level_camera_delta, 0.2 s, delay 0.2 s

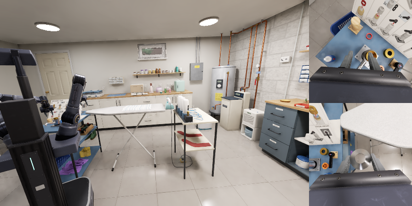R -860 308 1400, -6 86 51, 99 0 11, 57. L -1240 394 1323, -29 86 42, 78 -4 62, 43. Base. Camera 543, -1 23 97, 100 5 0

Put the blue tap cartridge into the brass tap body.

R500500500500500500495 L453521450491444486495 B500500500
